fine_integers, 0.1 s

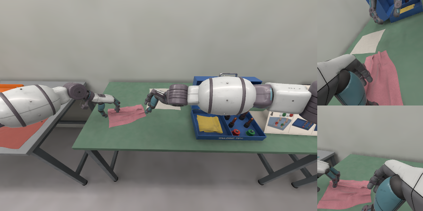R 697 64 156, -2 55 -83, 100 5 1, 45, tips 21 25 153, 30 91 155, 6 91 154. L 733 311 67, 1 0 -100, -65 76 -1, 55, tips 21 -20 153, 30 -96 155, 6 -96 154. Base. Head 0 44. Camera 198 0 645, 72 0 -69, 0 -100 0
69672,6404,15596,-18353,-19386,-5615,4540,2121,2533,15346,2965,9101,15490,592,9124,15424,73324,31068,6717,-10826,29345,-12,5514,2118,-2027,15340,2975,-9584,15502,583,-9576,15426,0,0,0,4,7672

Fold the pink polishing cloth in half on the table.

68478,5961,15712,-17883,-18530,-6469,4540,2111,2510,15346,2961,9104,15513,594,9133,15420,72209,29865,5517,-8644,30146,20,5529,2108,-1993,15342,2972,-9578,15504,582,-9567,15429,-16,-5,0,-6,7671
